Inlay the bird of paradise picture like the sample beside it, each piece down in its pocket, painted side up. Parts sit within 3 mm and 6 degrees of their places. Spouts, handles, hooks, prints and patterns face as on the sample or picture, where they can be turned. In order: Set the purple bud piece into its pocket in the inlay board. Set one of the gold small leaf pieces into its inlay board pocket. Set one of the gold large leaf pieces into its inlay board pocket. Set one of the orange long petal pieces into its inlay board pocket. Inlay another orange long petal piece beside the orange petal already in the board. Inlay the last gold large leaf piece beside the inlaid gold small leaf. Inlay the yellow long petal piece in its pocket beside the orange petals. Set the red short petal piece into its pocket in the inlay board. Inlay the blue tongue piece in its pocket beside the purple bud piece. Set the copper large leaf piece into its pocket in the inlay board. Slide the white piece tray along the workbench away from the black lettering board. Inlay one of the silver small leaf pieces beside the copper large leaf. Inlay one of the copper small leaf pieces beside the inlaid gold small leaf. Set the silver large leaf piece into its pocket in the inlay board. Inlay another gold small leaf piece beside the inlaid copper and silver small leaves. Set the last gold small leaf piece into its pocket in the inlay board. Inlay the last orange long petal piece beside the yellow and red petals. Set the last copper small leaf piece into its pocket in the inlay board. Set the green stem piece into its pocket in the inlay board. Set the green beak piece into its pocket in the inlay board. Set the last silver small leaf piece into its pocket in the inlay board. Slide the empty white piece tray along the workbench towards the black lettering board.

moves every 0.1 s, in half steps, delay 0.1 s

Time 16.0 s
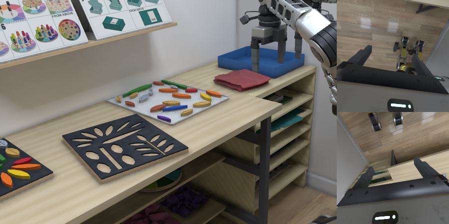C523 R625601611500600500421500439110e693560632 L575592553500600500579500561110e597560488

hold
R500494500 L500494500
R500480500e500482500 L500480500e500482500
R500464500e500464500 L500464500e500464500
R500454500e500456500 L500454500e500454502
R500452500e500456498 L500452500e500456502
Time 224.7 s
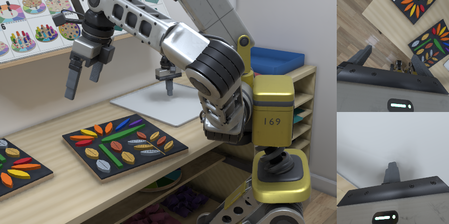C523 R494657683500600500411500454000e562603659 L447572471461591512528500596110e519551423

R513452494
R529452489500500500540
R548452482500500500540
R560452479500500500540
R566460476500500498540
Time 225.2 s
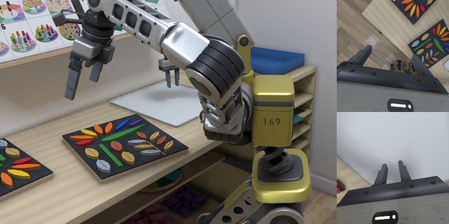C523 R502644680499600500411500454054e572602657 L447573471461591512528500596110e519551423

R562470477500500498540e553510486 Le498500500
R548480482500500500530
R533488488
R517496494
hold
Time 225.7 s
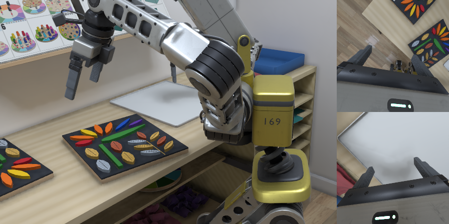C523 R515638676499600501411500454110e582603655 L447573471461591512528500596110e519551423

R500500500
hold
hold
hold
hold
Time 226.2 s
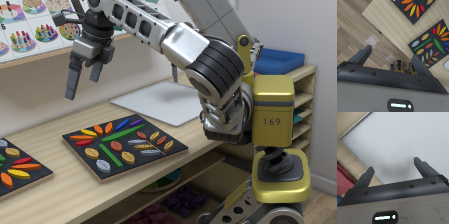C523 R515638676500600500411500454110e581603655 L447573471461591512528500596110e519551423

hold
hold
hold
hold
hold
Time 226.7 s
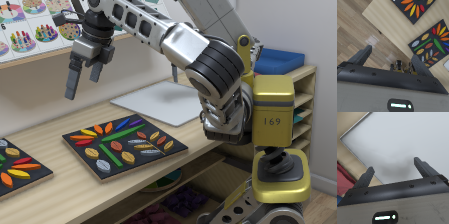C523 R515638676500600500411500454110e581603655 L447573471461591512528500596110e519551423

done
